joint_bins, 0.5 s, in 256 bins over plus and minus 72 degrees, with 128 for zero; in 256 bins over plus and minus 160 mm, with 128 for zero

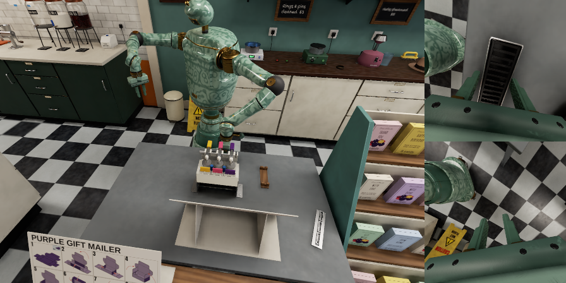R joints 102 33 -103 102 -115 96 -52, 459 -137 235, -1 0 -100, 100 1 -1, 30. L joints 80 91 -122 117 80 -57 5, 255 450 34, 0 -1 -100, 71 70 -1, 60. Torso joints 381. Base. Camera 835 1062 858, -47 -59 -66, -79 62 1

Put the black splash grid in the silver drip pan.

128 128 128 128 128 128 128 69 129 131 130 131 130 124 128 139 128 128 128 128
